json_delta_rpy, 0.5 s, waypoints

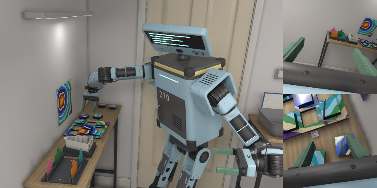R 354 -598 75, 41 50 -76, 76 -65 -1, 71. L 230 506 258, 77 -63 -7, -63 -78 5, 110. Base. Camera 919 1077 782, -49 -82 -31, -87 50 5

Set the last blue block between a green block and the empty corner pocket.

{"right": {"position": {"x": 6.9, "y": -32.5, "z": -13.2}, "rotation": {"roll": -0.8, "pitch": 0.0, "yaw": -1.3}}, "left": {"position": {"x": 0.0, "y": 0.2, "z": -0.1}}, "base": {"forward": 0.0, "left": 0.1, "turn_left": 0.0}}
